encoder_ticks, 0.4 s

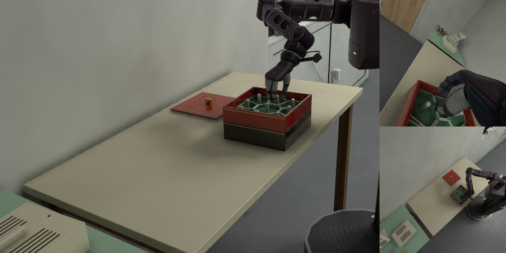R joints 97 5 -102 118 48 -71 88, 395 155 162, 7 3 -100, 81 58 8, 20, tips 13 23 105, 20 55 105, 5 56 106, -8 33 55, -18 32 50. Torso joints 649. Base. Camera 595 1521 673, 6 -92 -40, -100 -3 -8
3156,2108,884,3392,2595,1235,3054,20,13,23,105,20,55,105,5,56,106,-8,33,55,-18,32,50,649,0,0,2048

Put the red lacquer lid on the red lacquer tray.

3171,2148,865,3404,2599,1266,3043,43,13,12,105,19,67,105,5,67,106,-8,33,55,-18,32,50,648,0,0,2048
